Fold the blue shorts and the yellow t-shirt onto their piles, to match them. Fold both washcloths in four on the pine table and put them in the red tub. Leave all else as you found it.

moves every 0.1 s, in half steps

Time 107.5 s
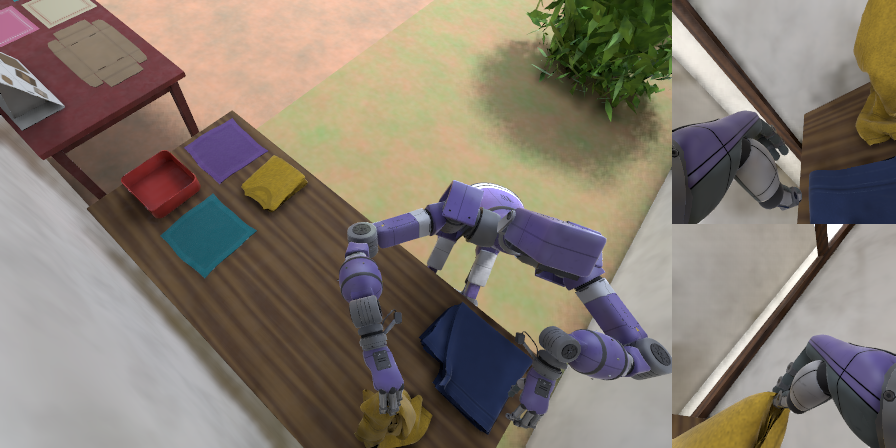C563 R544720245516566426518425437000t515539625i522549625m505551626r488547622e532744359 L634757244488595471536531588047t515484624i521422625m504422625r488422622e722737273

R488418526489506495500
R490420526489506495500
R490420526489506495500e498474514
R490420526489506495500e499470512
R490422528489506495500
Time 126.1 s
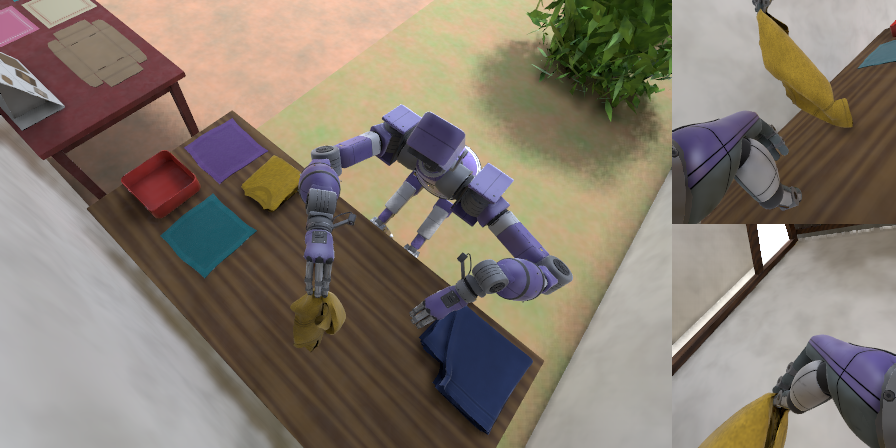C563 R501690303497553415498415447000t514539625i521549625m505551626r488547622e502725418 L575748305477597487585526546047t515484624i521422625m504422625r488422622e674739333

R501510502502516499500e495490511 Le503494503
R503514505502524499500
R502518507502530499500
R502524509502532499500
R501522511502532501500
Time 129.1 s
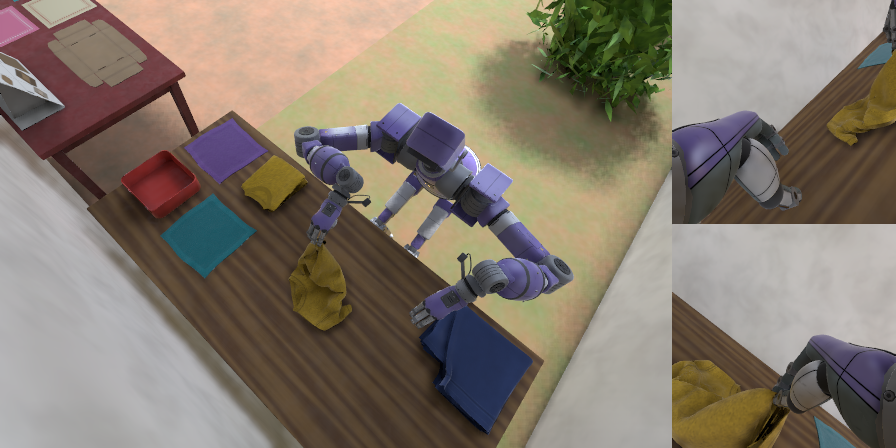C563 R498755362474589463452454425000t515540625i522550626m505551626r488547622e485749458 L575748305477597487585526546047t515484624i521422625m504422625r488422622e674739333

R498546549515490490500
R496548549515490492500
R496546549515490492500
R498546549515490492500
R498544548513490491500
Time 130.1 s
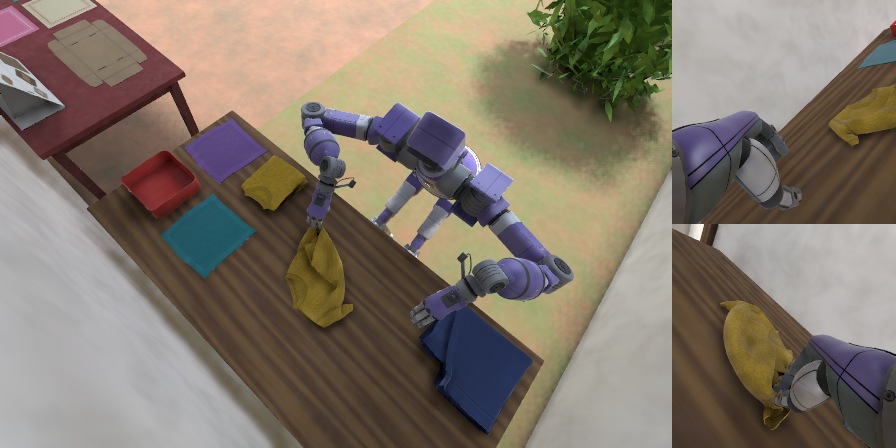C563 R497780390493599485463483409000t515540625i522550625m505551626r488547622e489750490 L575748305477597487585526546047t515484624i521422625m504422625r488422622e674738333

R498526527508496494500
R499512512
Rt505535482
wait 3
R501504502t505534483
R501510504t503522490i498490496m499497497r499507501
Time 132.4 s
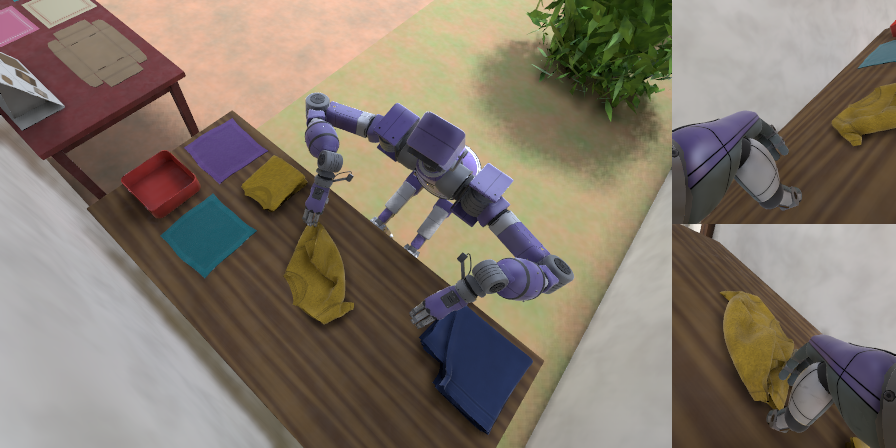C563 R496781398495599487459486410044t515517624i521576625m504576625r488577621e492748500 L575748305477597487585526546047t515484624i521422625m504422625r488422622e674738333

R496456507502508501500
R496462505500506500500
R497472503500504500500
R499486504500502500500
hold
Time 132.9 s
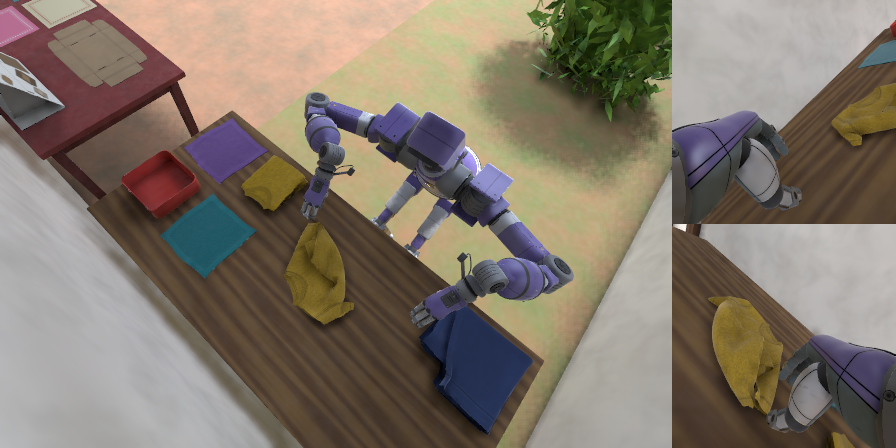C563 R495773399494599488455486412044t515517624i521576625m504576625r488577621e492746499 L575748305477597487585526546047t515484624i521422625m504422625r488422622e674738333

hold
hold
R494498492500504500500t500501500r500497500 L481504501t500495500i500504500m500504500r500505500
R486498483502510501500t501508499i500496500m500498500 L458510502501502498500
R480498475502514499500t500502500i500498500r500499500 L436516504504504495500i500504500m500504500r500504500
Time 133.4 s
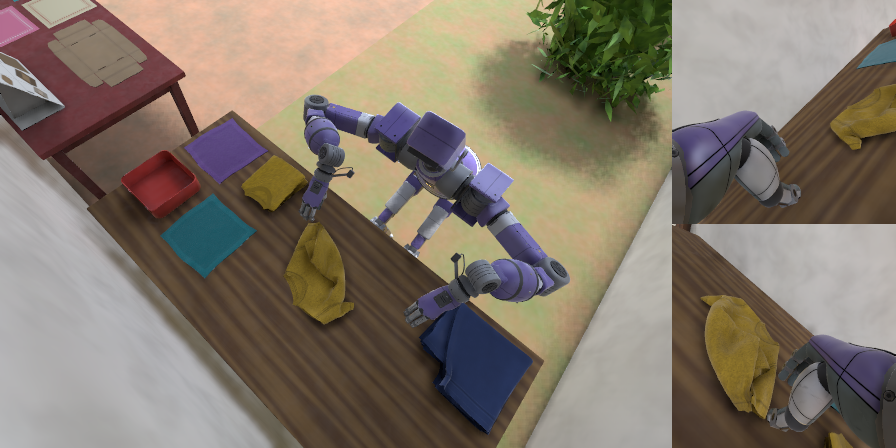C563 R493772397493599489451487414039t515521624i521574625m504575625r488574621e491747496 L569749305479597488586524545040t515480624i521426625m504425625r488426622e670738331

R477496470503516497500t500506500i500497500r500499500 L425518505504504495500t500497500m501500500
R477496466502518499500t500513498i500493499m500495499 L419520507501504496500t501490499i500505500m500502500
R477498464502518499500t500501500i500499500m500499500e484500449 L417522507501504496500t500499500i500501500m500500501
R479498465502518499500t500496500i500501500 L419524505502504494500t500502500i500499500m500501500
R479498465502518499500 L421526506501504496500
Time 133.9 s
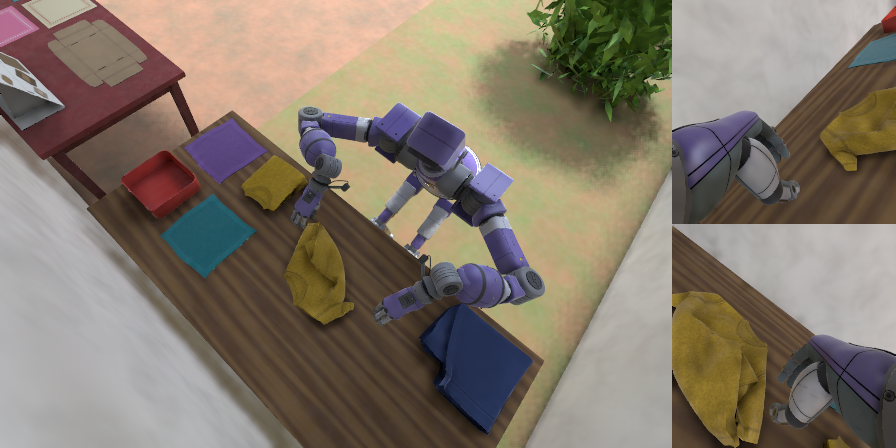C563 R487772388494600493437491423033t515524624i521572625m504573625r488574621e486748482 L547755307483598492589519542035t515478624i521428625m504426625r488427622e649738323

R479500465502518499500 L421526506503504497500m500501500
R480498463500518500500i500501500 L421526506503504497500
R480500463500518500500 L421528508501504496500
R480500463502518499500 L421528508501504496500e422498502
R479502458503520497500 L419528507502504494500e419496507
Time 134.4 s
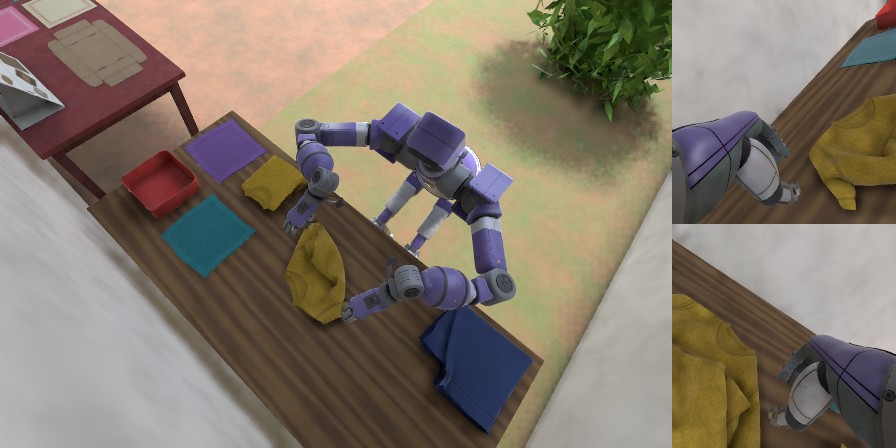C563 R481772378495600496424493435037t515521624i521573625m504573625r488574621e484749467 L525763309488599495591513539037t515479624i521427625m504427625r488427622e628739322

R478504454503524497500 L415528506502504492500e411496513
R477508450502526499500 L408530506502502492500
R479512446501528496500 L403530509502504492500
R480518446501528496500 L408534508502504492500
R483522451501526498500 L421536508502504492500
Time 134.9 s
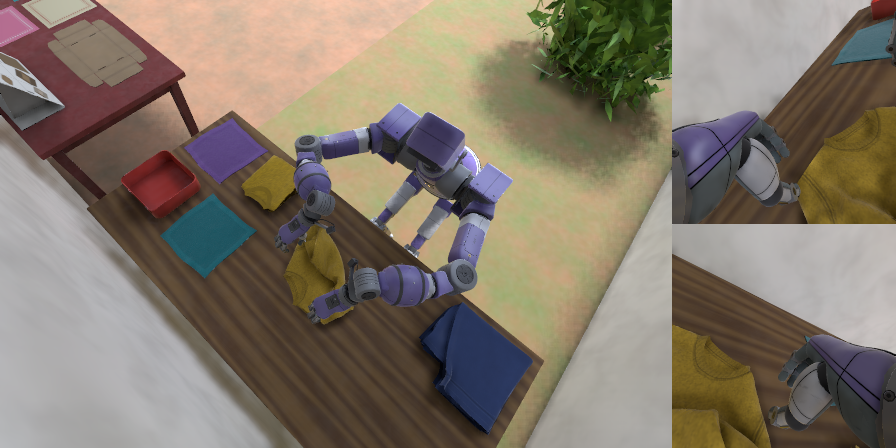C563 R475775364498600499410498456037t515521624i521573625m504573625r488574621e486750449 L501772311496600499593504536037t515479624i521427625m504427625r488427622e601740329

R488526463501524498500e513500450 L440542505502502492500
R493534475503522497500 L461548505502502494500
R498550487501514498500 L480562503
R502566492 L492574500
R501558496 L498564499
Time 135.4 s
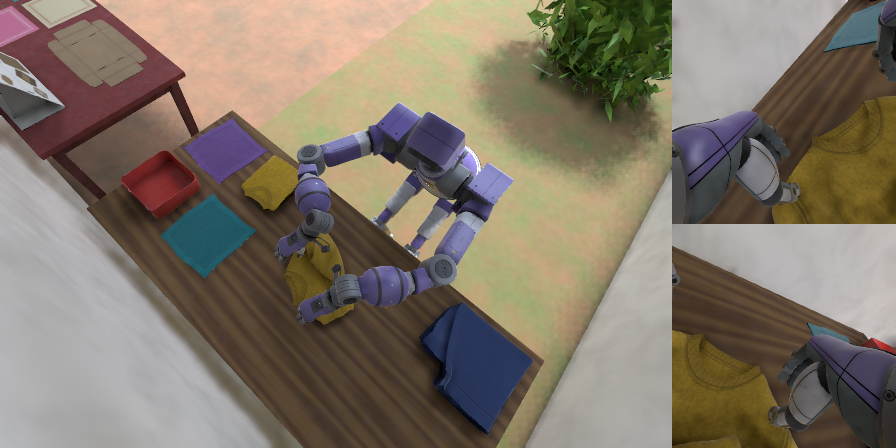C563 R474788359500600500405500469037t515521624i521573625m504573625r488574621e489754441 L494788312500600500594500535037t515479624i521427625m504427625r488427622e589746335

R500548500 L499548502
R500526500 L500524500
L500508500
hold
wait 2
R500502500 L500504500
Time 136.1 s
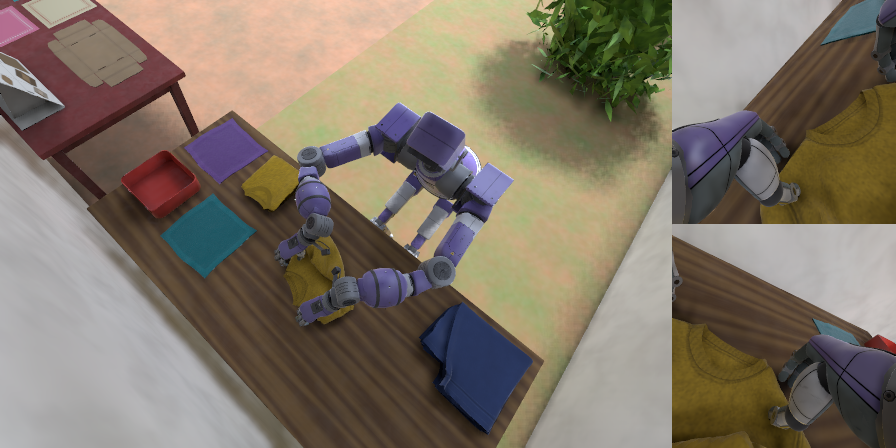C563 R474793359500600500405500468037t515521624i521573625m504573625r488574621e489757441 L494792312500600500594500535037t515479624i521427625m504427625r488427622e590749335

R500506500 L500506500
R499508502 L500506500
R499506502 L500506500
R500506500 L500506500
R500508500 L500506500
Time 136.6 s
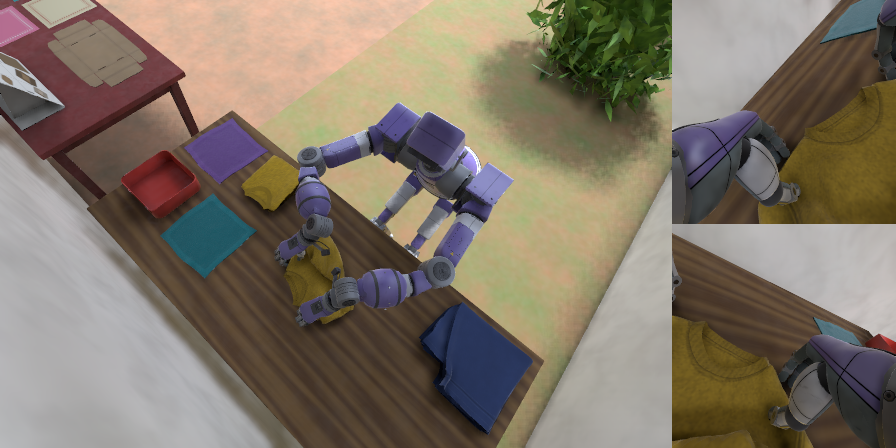C563 R474794359500600500405500468037t515521624i521573625m504573625r488574621e489758442 L494794312500600500594500535037t515479624i521427625m504427625r488427622e590750335

R500508500 L500506500
R500508500t500499501 L500508500
R500510500 L500508500
L500510500
Rt500498501
R500510500
Lt500501501
Rt501497500
Rt501502500i500498500m500498500r500498500 Lt500499501i500502500m500503500r500503500
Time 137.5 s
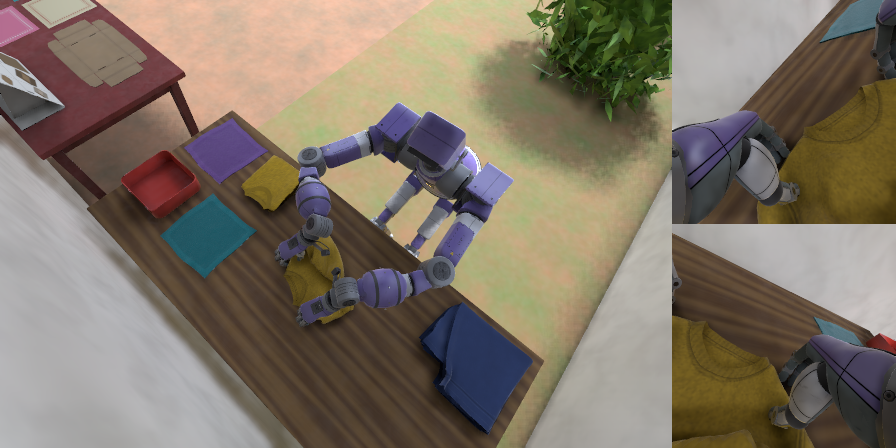C563 R474794359500600499405500468036t515522624i521573625m504573625r488574621e489758442 L494794312500600500594500535037t515479624i521427625m504427625r488427622e589750336

R502510501t501505500i500496500m500495500r500496500 L501508498t500495500i500504500m500505500r500505500
Ri500496500r500496500 L502508499i500504500m500505500r500505500
R502510501i500496500m500495500r500496500 Lt500494500i500504500m500505500r500505500
R502510501t501505500i500496500m500495500r500496500 L502508499i500504500m500505500r500505500
R501510502t501505500i500496500r500496500 L502508499t500495500i500504500m500505500r500505500
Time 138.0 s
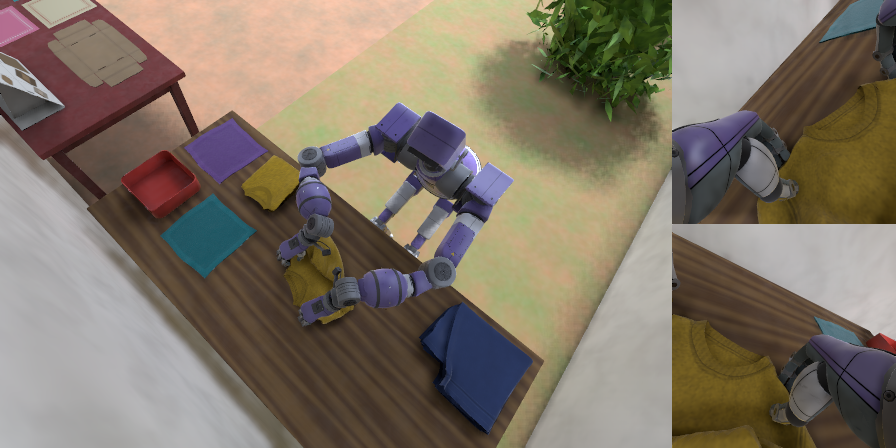C563 R475794359500600500405500468025t514526625i521567625m504566625r488567621e489758442 L495794312500600500594500535026t515475625i521433625m504435625r488435622e590750335

R501510502t501505500i500496500m500495500r500496500 L502510499t500494500i500504500m500505500r500505500
R502510501t501506500i500496500m500495500r500496500 L502510501t500494500i500504500m500505500r500505500
R502510501i500496500m500495500r500496500 L502508501t500493499i500504500m500505500r500505500
Rt500506500i500496500m500495500r500496500 L502510499t501493499i500505500m500505500r500505500
R500510500t501507499i500495500m500495500r500496500 L502510499t501493499i500505500m500505500r500505500
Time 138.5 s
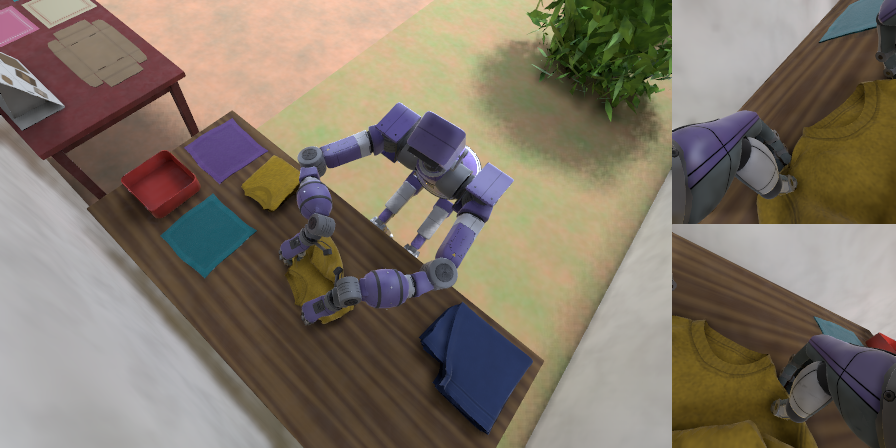C563 R476794359500600499405500468014t514530625i521561625m504559625r488561621e489758442 L495794313500600500594500535013t515469625i521439625m504442626r488442622e591751334

R501510502t501507499i500495500m500495500r500496500 L502508499i500505500m500506500r500505500
R501510502t501507499i500495500m500495500r500496500 L502508501t500495500i500505500m500506500r500505500
R502508501i500495500m500495500r500496500 L502508501t500495500i500506500m500506500r500506500
R502508501t500505500i500495500m500495500r500496500 L502508499t500494500i500506500m500506500r500506500
R500510500t500505500i500494500m500495500r500496500 Lt501493499i500507499m500506499r500506500
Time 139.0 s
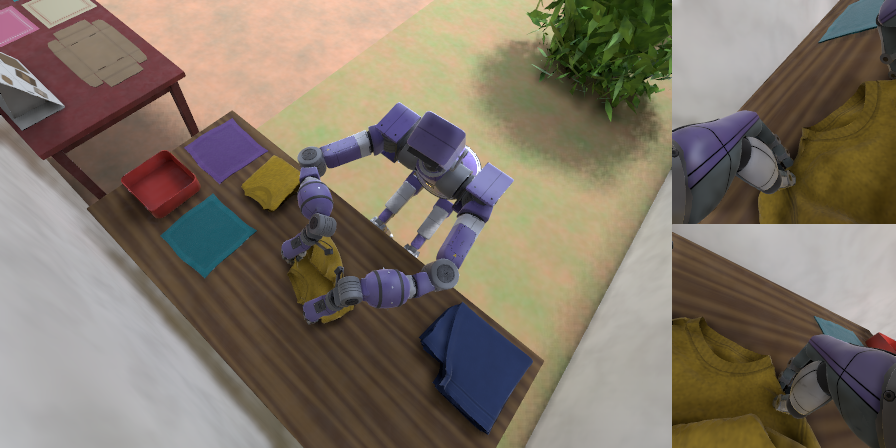C563 R477794359500600499405500468002t514536625i521555626m504552626r488555621e489759442 L496794313500600500594500535002t515464625i521445626m504450627r488451622e592751334

Rt501505500i500493499m500494500r500496500 L501510498t500498499i500507499
Rt501501499i500492498r500495500 Li500507498
Rt502510497i499493497m500496498r500494500 Lt500496499i500503499
Rt503524491i498487494m501493495r500495500 Lt502483495i499508496m501505497
R499510502t505535484i497481491m501490494 Lt503471488i498514493m501509495
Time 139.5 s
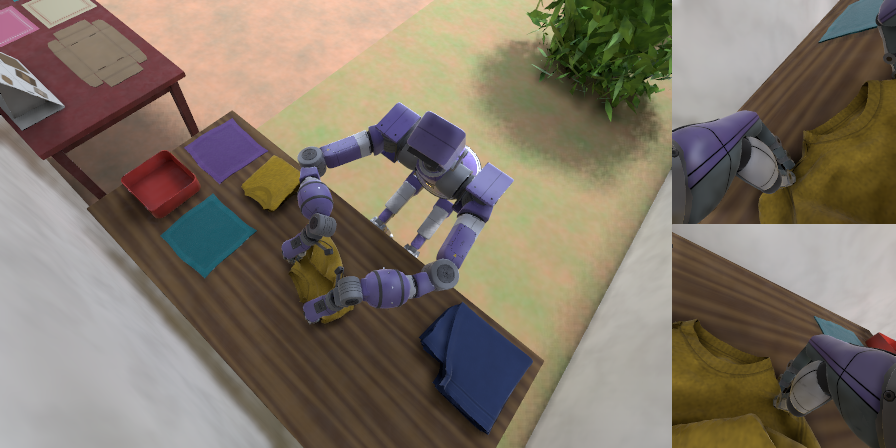C563 R477794359500600499405500468000t514538625i521551625m504549626r487548622e489759442 L496794313500600500594500535000t515463625i521449625m504452626r488454622e593751334

Rt505536482i497479490 Lt505464482i498519490m501511493
Rm502489494 Lt505465483
Li501519491
hold
hold
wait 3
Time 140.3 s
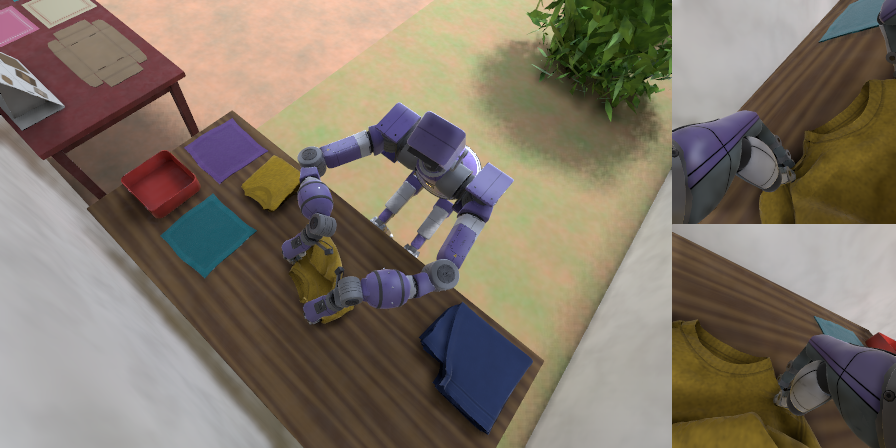C563 R477794360500600499405500468000t515540624i522551626m504548626r488547621e489759442 L496794313499600500594501535000t516461624i522448625m507451626r488454622e593751334

R500488500501498504500 L500486500499500502500
R500462500500494508500 L502462501498496506500
R502434501497490512500 L506432500495494511500
R506416500495488515500 L513414500494492515500
R507408498493488517500e493456504 L515408498491490516500
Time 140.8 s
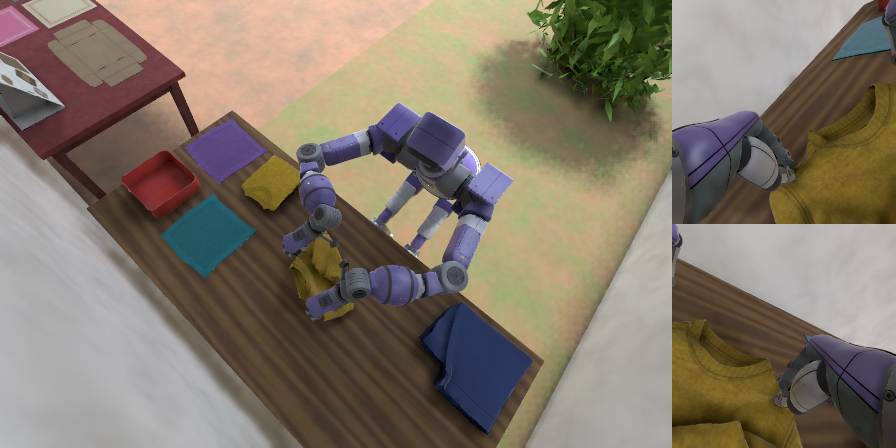C563 R477779359490599496408489461000t515540624i522551626m504548626r488547621e488754442 L498779312490599495591511540000t516461624i522448626m507451626r488454622e597747330

R507410496491488516500 L517410499491490516500e534464483
R507412496491488516500 L520410502491490516500e538460484
R510412495491488516500 L527412502491490516500e536466485
R511412493490488518500 L530414503491488516500
R511412491490488518500 L532412503491488516500
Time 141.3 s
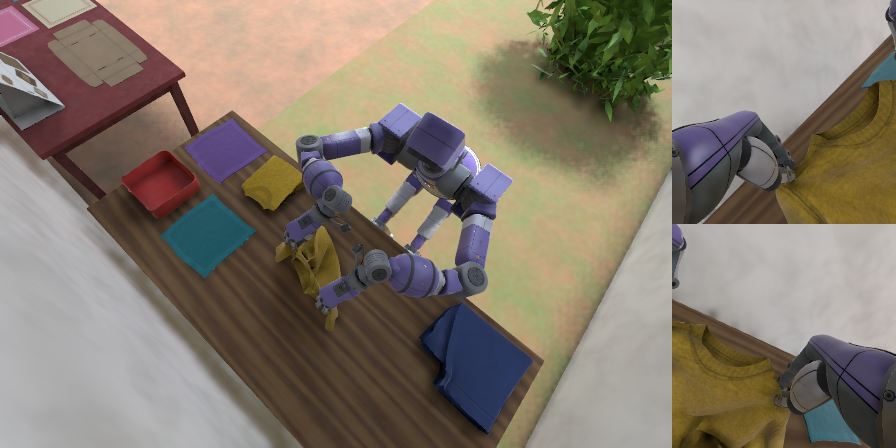C563 R479755357475596486417471453000t515540624i522551626m504548626r488547621e487743443 L504754313476596485583528547000t516461624i522448626m507451626r488454622e607738326

R511412491490488518500 L532410503490490518500
R511414491491488516500 L532414503490490518500
R511414491491488516500e505462497 L530416503491488516500e526466495
R511412491489488517500e504462499 L527412500489488516500
R511414491487490517500e504466501 L525412499487490515500
